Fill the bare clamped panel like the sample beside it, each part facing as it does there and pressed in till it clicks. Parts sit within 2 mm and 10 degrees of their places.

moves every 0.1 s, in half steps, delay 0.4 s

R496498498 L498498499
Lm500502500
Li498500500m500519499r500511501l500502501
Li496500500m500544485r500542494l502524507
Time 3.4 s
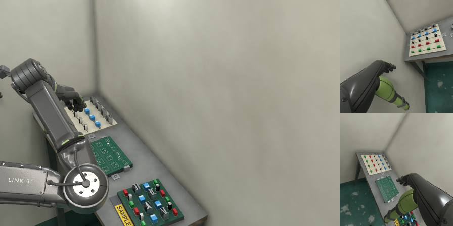C536 R436669472500600500538500592096t515488623i521606624m504606625r487607622l472604602e467655394 L359697523499600500462500407096t515512623i521394624m504394625r487393622l472396602e299702485

Li495500500m502554462r502563467l506554496
Lm502539457r503549448l507560468
Li498500500m502516470l505537455
Ll501510466
Lm500501494
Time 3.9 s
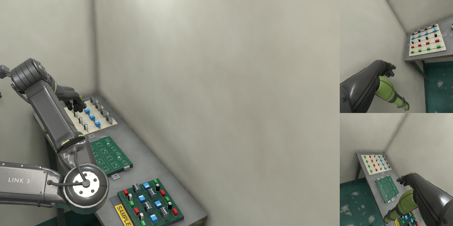C536 R436669471500600500538500592096t515488623i521606624m504606625r487607622l472604602e467655394 L359697523499600500462500407085t515512623i518395624m504429616r487425619l473412608e299702485

Lm500500496r500500498l500498495
R498492499 L496492498m500500497r500499496l501499497
R498476499e499482502 L496478498e500482500
R498460499e499464502 L498462499r500500498e500464500
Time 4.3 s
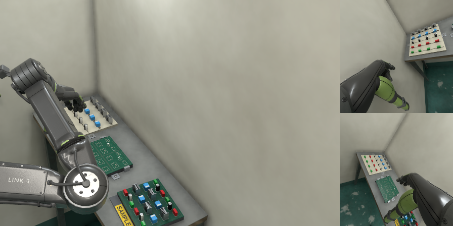C536 R436669471500600500538500592096t515488623i521606624m504606625r487607622l472604602e467655394 L359697523499600500462500407072t515512623i515395624m506456578r490460571l478462564e299702485

R497450501e499454502 L497452501r500500499e502454501
R496452500e499456502 L496452498e502456501
R496458498e499458497 L496458498e498458499
R497474496e499468493 L498474499e496470495
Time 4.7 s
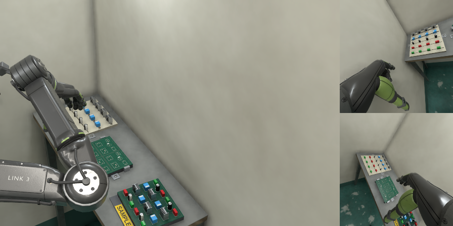C536 R436666471500600500538500592096t515488623i521606624m504606625r487607622l472604602e467653394 L359693523499600500462500407072t515512623i515394624m506456574r490459567l479461560e300701485

hold
hold
hold
hold
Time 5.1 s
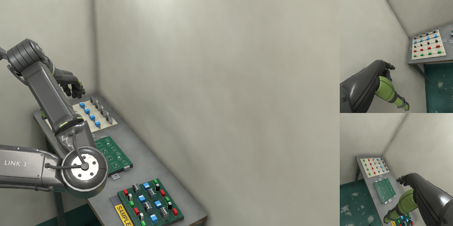C536 R436657472500600500538500592096t515488623i521606624m504606625r487607622l472604602e467643395 L359684523499600500462500407072t515512623i515394624m506456574r490460566l479461560e300691485

hold
B501498498
B503492493
B506482485
L504498497 B510472477
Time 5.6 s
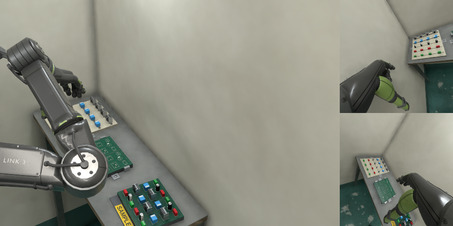C536 R436656471500600500538500592096t515488623i521606624m504606625r487607622l472604602e467642394 L359684523499600500462500407072t515512623i515394624m506456574r490460566l479461560e299689485

B514463469
B516456463
B517449458
B519445454
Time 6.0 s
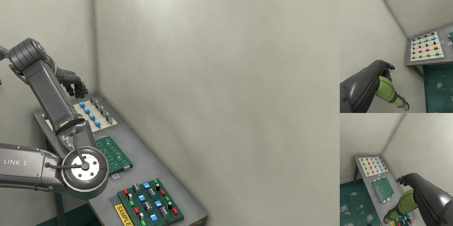C536 R439656469501600500540500592096t515488623i521606624m504606625r487607622l472604602e470642391 L364684523500600500460500408072t515512623i515394624m506456574r490460566l479461560e305689485

B520442451
B519441450
B519442451
B519445454
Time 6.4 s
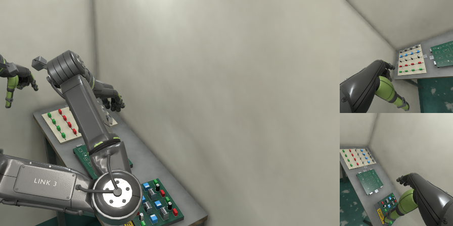C536 R467657456500600499550500587096t515488623i521606624m504606625r487607622l472604602e488642375 L398684517499600500450500413072t515512623i515394624m506456574r490460566l479461560e334689486

B518449457
B515455462
B513462468
B510471475
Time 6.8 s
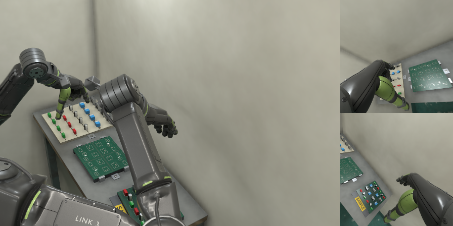C536 R501657433500600500562500578096t515488623i521606624m504606625r487607622l472604602e509642349 L441684504499600500438500422072t515512623i515394624m506456574r490460566l479461560e373689483

B507480483
B504490492
hold
hold
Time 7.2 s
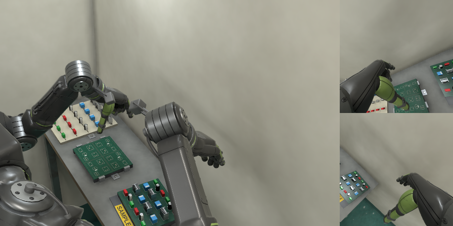C536 R525657411500600500571500570096t515488623i521606624m504606625r487607622l472604602e523642328 L474684488499600501429500429072t515512623i515394624m506456574r490460566l479461560e403689476

hold
hold
hold
hold
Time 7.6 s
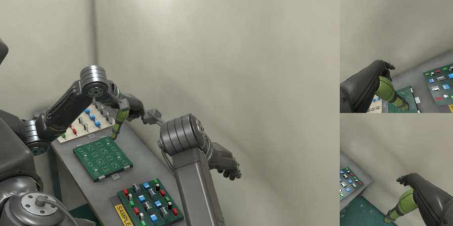C536 R530656404500600500573500568096t515488623i521606624m504606625r487607622l472604602e527642322 L482684484499600501427500432072t515512623i515394624m506456574r490460566l479461560e411689474

hold
hold
Lt500499500i500501500
L494500503500498500500t500488501i500511501
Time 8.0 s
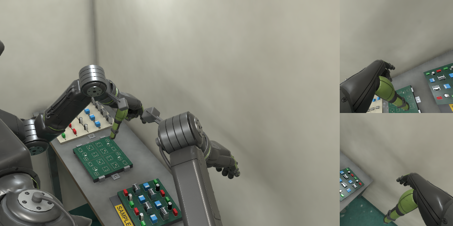C536 R530656405500600500573500568096t515488623i521606624m504606625r487607622l472604602e526642321 L482684484499600500427500432072t515512623i515394624m506456574r490460566l479461560e412689473

R498498499 L485500510500494500500t500488501i500513501e487496516
L465504527500484500500t500486501i500515501e469496529
L444510545500472500500t500487500i500514500e454502527
L423518563498462499500t500487500i500513500e430498537
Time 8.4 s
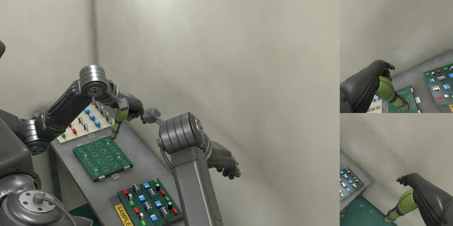C536 R530656405500600500573500568096t515488623i521606624m504606625r487607622l472604602e526642321 L482684484499600500427500432071t515512623i515395624m506456574r490460566l479461560e412689473

L410524575498456499500t500487500i500512500e411490548
L405530581500452500500t500489500i500512500e409496535
L405536581500452500500t500490500i500512500e418506513
L406538579500452500500t500491500i500505500e423510500
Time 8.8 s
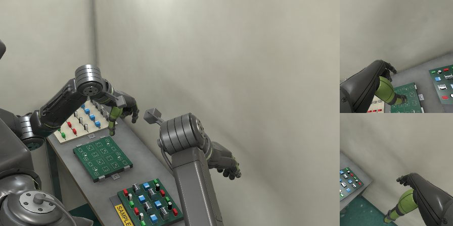C536 R530657405500600500573500568096t515488623i521606624m504606625r487607622l472604602e526642321 L475685489499600501436500423045t515495625i515414625m506456574r490460566l479461560e405689478

L406540579500452500500t500492500i500504500
L405540581499450502500t500496499i500507499l500500499
L405540581499450502500t502478493i503526492m500500497r500500497l500500498
L407540582502452501500t500492498i500507498m500500499r500500499l500500499
